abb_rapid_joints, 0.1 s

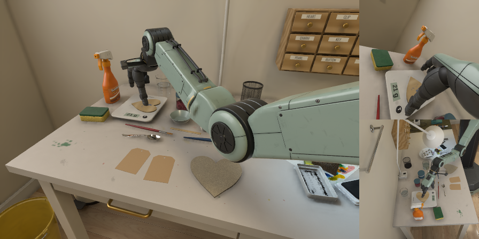R joints 42 50 64 -1 -67 1, 703 -540 99, 13 -12 -98, 71 -68 18, 82, tips 19 -12 147, 20 125 148, 8 52 89, -13 49 80. Torso joints 468. Camera 355 101 403, 24 -83 -51, -96 -27 0
MoveAbsJ [42.0,49.7,64.4,-1.2,-66.7,1.4], vmax, fine, tool0;
g_MoveTo 82.0;
Set_thumb [19.3,-12.3,147.0];
Set_index [20.1,125.2,148.2];
Set_middle [7.9,52.5,89.3];
Set_ring [-13.4,48.6,79.8];
Set_torso [467.6];

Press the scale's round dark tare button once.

MoveAbsJ [42.3,45.5,75.9,-0.8,-74.4,0.9], vmax, fine, tool0;
g_MoveTo 82.9;
Set_thumb [19.3,-13.4,147.0];
Set_index [20.1,125.5,148.8];
Set_middle [7.9,52.5,89.4];
Set_ring [-13.4,48.6,79.9];
